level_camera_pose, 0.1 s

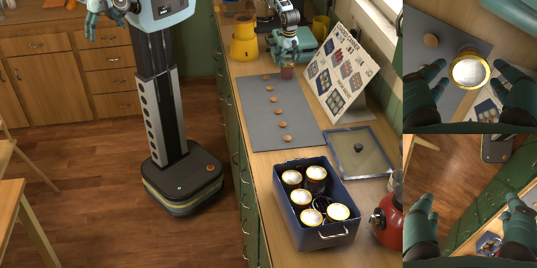R -399 671 1402, 0 100 0, 77 0 64, 112, tips 19 -66 131, 19 66 131, -19 66 131, -19 -66 131. L 334 1068 1763, 0 100 0, 89 0 46, 74, tips 19 45 131, 19 -45 131, -19 -46 131, -19 45 131. Base. Camera 2081, -5 65 76, 100 8 0
R400668600500600500577500564112t500500500i500500500m500500500r500500500 L584767691500600500589500546074t500500500i500500500m500500500r500500500 B500500500

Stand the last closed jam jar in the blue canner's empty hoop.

R400668601 L584767691500600500586500552074t500501500
